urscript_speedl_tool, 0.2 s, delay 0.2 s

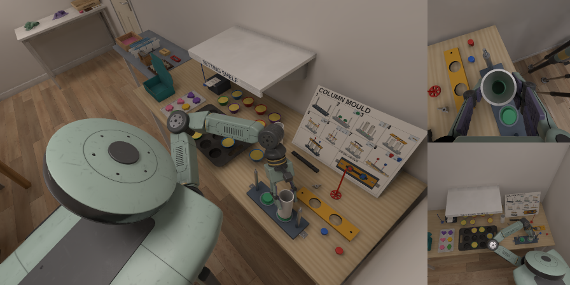R 118 801 412, 13 86 -49, -96 0 -26, 50. Base. Camera 1764, -13 73 67, 98 18 0

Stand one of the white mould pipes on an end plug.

speedl(in_tool([-0.021, -0.006, 0.023, 0.00, 0.00, 0.00]), a=5)
rq_move(169)
set_base([0.000, 0.000, 0.00])
